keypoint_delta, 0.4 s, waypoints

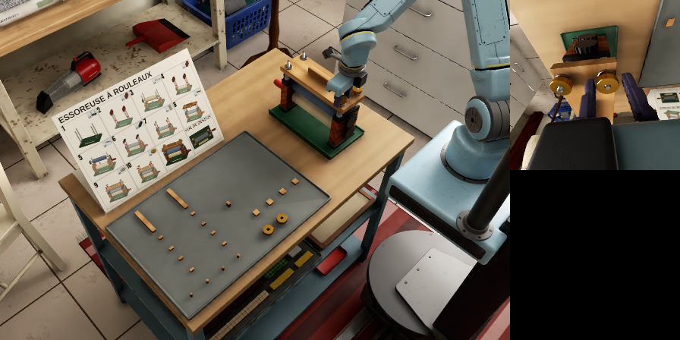R 255 958 1032, 0 100 0, -67 0 -74, 36. Base. Camera 1168, 0 78 62, 100 0 0

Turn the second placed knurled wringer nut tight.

R494501500470499477529499524 B500500500
